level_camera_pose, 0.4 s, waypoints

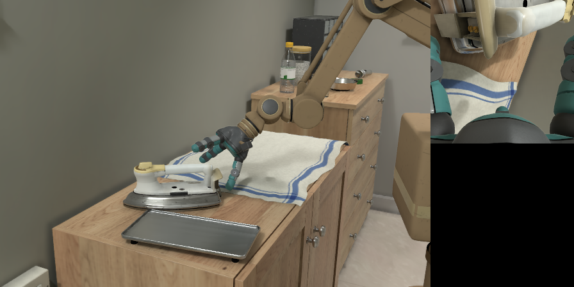R -6 444 1285, -73 63 -27, -67 -60 44, 133, tips 0 -80 120, 70 40 120, -70 40 120. Camera 526, 0 29 96, 100 -1 0
R499611571427563473433440544133t500500500i500500500m500500500

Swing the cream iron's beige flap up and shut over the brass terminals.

R493614574426562474434440545133
